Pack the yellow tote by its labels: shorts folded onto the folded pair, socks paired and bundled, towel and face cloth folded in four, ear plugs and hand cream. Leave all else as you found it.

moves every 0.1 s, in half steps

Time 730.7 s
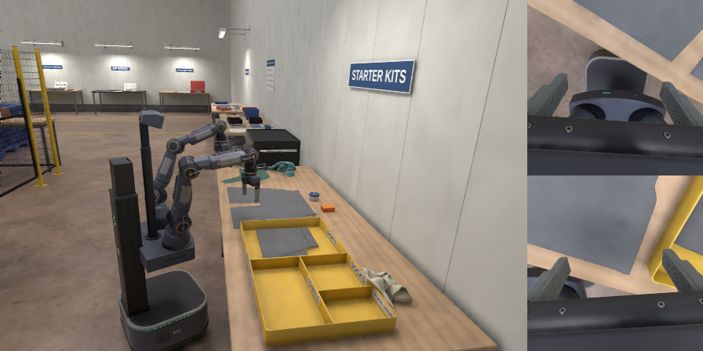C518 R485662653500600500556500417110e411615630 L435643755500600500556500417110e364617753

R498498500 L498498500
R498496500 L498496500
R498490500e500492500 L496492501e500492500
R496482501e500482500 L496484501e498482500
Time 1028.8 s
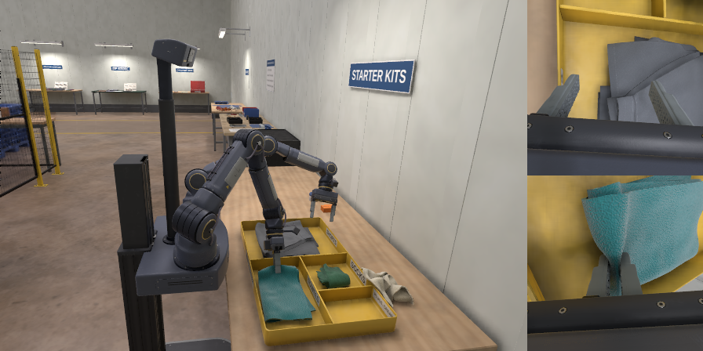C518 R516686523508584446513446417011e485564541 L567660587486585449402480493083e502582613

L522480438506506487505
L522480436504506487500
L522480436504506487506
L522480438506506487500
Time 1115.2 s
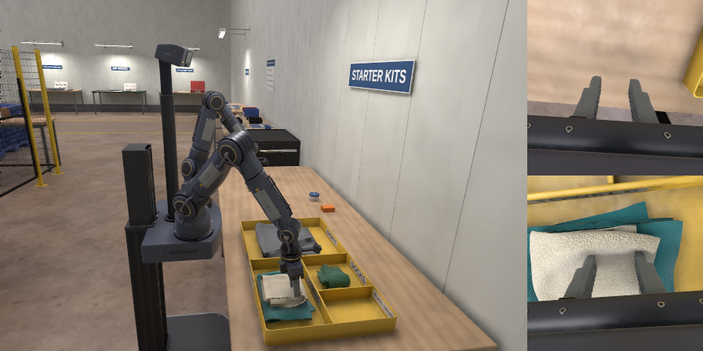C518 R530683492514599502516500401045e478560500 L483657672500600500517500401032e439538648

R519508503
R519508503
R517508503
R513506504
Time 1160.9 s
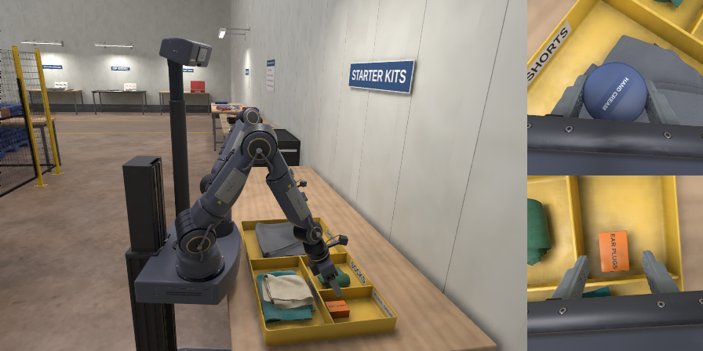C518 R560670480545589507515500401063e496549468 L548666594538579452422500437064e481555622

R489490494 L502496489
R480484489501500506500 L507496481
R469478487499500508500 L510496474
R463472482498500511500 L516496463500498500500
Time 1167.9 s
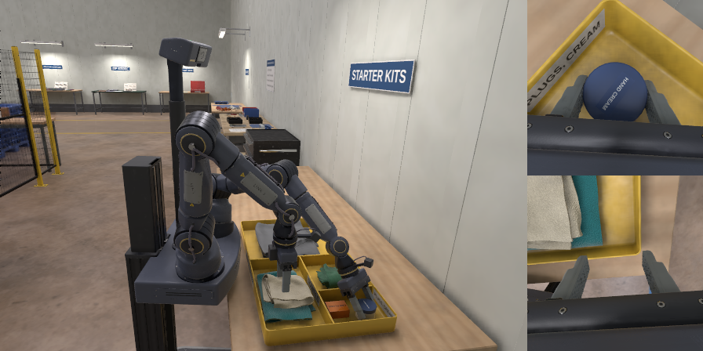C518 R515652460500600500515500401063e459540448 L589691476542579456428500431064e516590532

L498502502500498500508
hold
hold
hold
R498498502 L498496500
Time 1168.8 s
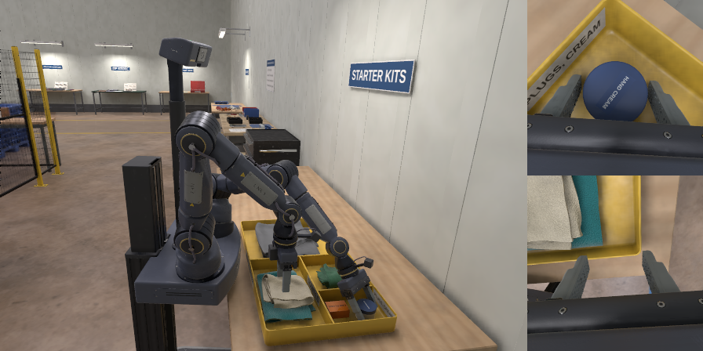C518 R516652460500600500515500401063e459540448 L589691476542579456428500431078e516590532

hold
hold
L497492505
L495482505e491486495
L493466507
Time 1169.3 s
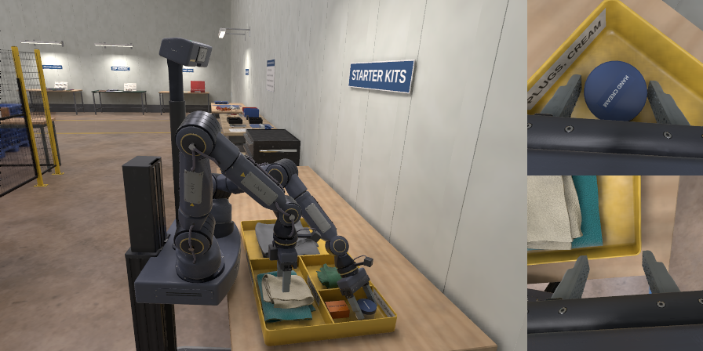C518 R516652460500600500515500401063e459540448 L589690476542579456428500430078e515589532

L489452510
L488438514
L488424512500500500503
L486420512
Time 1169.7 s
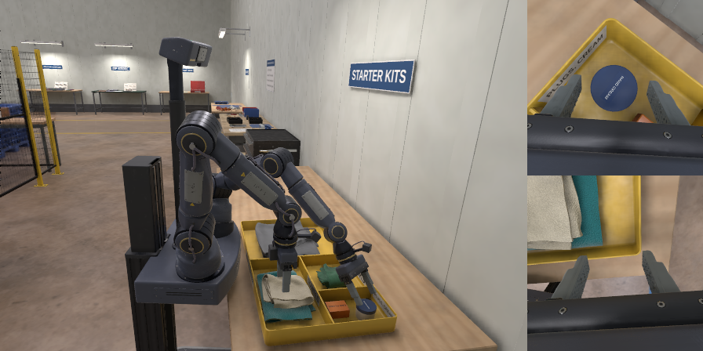C518 R516652460500600500515500401063e459540448 L586676478543579455428500431078e510578534

L484426515502500500504
L483436521504502501500
L480444526507502505504
L477450532509502509500
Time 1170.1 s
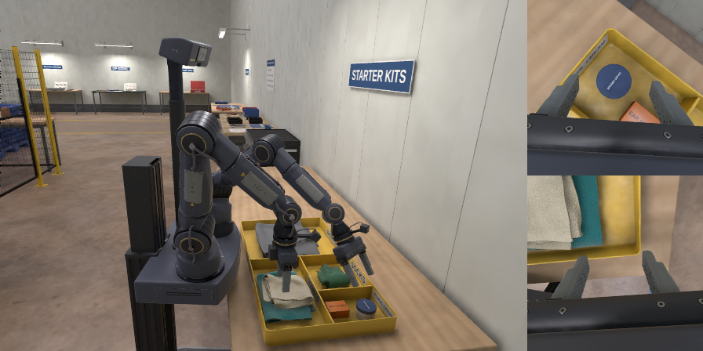C518 R516652460500600500515500401063e459540448 L583662483541581458427501431084e502567535

L473454535509502509503e465470498
L472456541509502509500e466468505
L469456546509504509500e467466511
L468458552509504509500
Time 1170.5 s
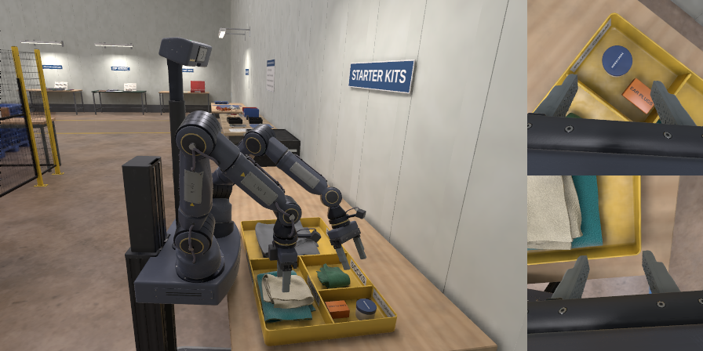C518 R516652460500600500515500401063e459540448 L577652491535586463426501433087e495560536

L465460556509502509504
L464464563509502509500
L460464567509502509503
L459468573509502509500
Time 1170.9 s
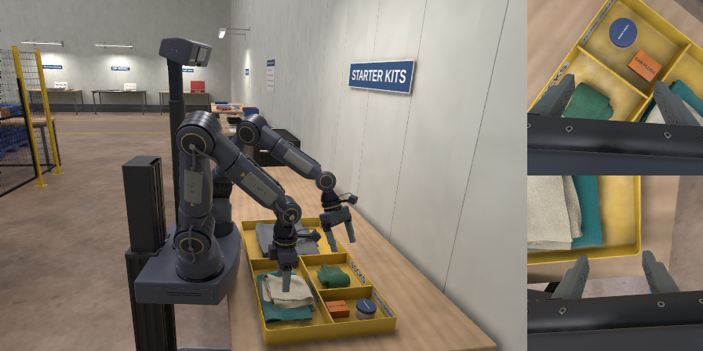C518 R516652460500600500515500401063e459540448 L569644504528590468425501434094e488551543

L456470578509504509500
L455474582509504509500e467470534
L453478587511502508504
L450484589511502508500
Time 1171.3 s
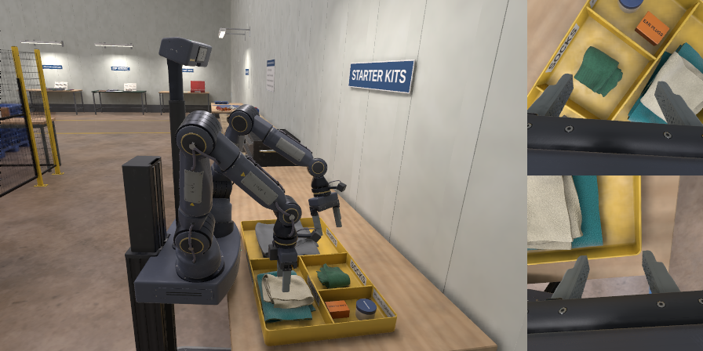C518 R516652460500600500515500401063e459540448 L560639522522594475423501436098e480544551

L450488591509502509500
L455492584508502509500
L461494571507502507500
L473498549507502503500
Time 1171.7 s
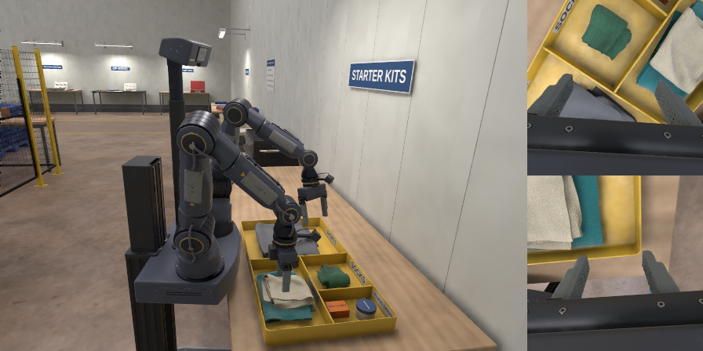C518 R516652460500600500515500401063e459540448 L551637538517596479423500437098e474539561

L484500529
L492500513502500502500
hold
L498498502
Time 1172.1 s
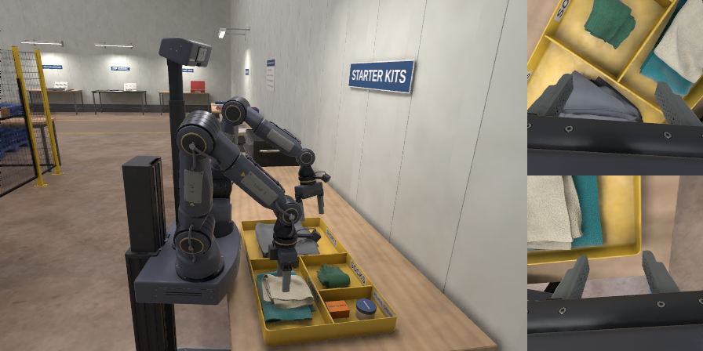C518 R516652460500600500515500401063e459540448 L548637543515597481422500437098e473539563

hold
hold
hold
hold
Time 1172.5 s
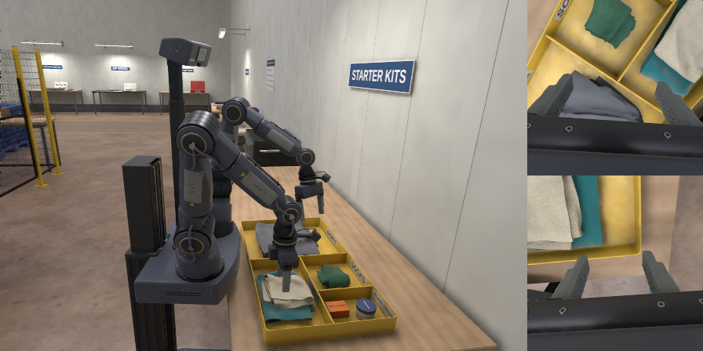C518 R516652460500600500515500401063e459540448 L548637544515597482422500437098e473539563

hold
hold
hold
hold
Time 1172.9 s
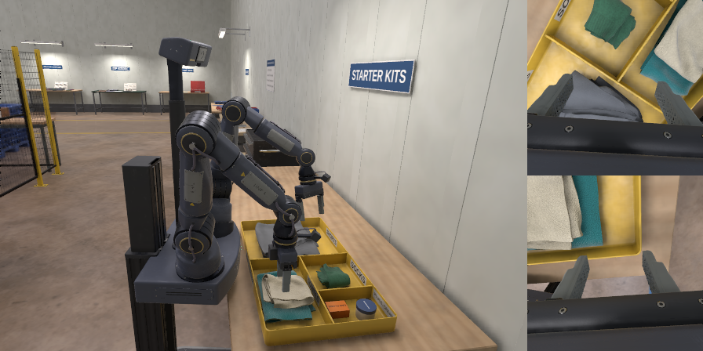C518 R516652460500600500515500401063e459540448 L548637543515597482422500437098e473539563

done
